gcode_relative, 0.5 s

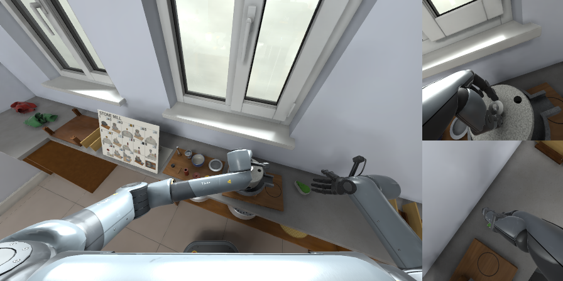R 407 -455 180, 50 64 -58, 1 -68 -73, 9, tips 71 87 86, 30 109 119, 6 116 126, -18 110 120. L 464 -180 184, -11 -27 -96, -98 18 6, 14, tips 16 -24 123, 25 -66 125, 6 -45 63, -14 -42 57. Base. Head 0 50. Camera 127 0 782, 64 0 -77, 0 -100 0

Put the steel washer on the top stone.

T1 G91 G1 X0.0 Y0.0 Z0.0 A0.0 B0.0 C0.0 S9.3
T2 G91 G1 X-1.0 Y0.1 Z-0.8 A0.5 B0.4 C0.0 S16.3
T2 M100 (thumb) -1.9 10.9 2.0
T2 M100 (index) 1.0 -9.5 2.4
